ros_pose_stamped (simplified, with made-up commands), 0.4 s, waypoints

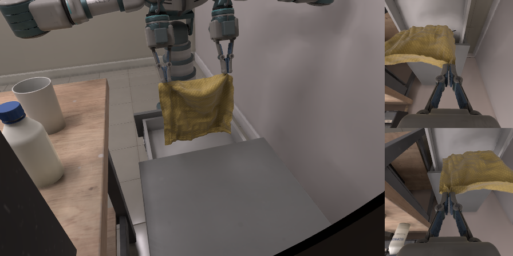R 433 -137 826, 35 -2 -94, 5 100 0, 2. L 439 48 827, 34 -2 -94, 6 100 0, 2. Camera 1078 -239 1139, -76 21 -61, 29 96 -3
right_pose: {position: {x: 0.4330, y: -0.1366, z: 0.8265}, orientation: {x: 0.022, y: 0.984, z: -0.006, w: 0.179}}
right_gripper: {position: 0.0023}
left_pose: {position: {x: 0.4395, y: 0.0475, z: 0.8272}, orientation: {x: 0.028, y: 0.985, z: -0.004, w: 0.172}}
left_gripper: {position: 0.0018}

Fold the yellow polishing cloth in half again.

right_pose: {position: {x: 0.4618, y: -0.1381, z: 0.8143}, orientation: {x: 0.022, y: 0.984, z: -0.006, w: 0.179}}
right_gripper: {position: 0.0051}
left_pose: {position: {x: 0.4687, y: 0.0467, z: 0.8153}, orientation: {x: 0.027, y: 0.985, z: -0.004, w: 0.172}}
left_gripper: {position: 0.0000}
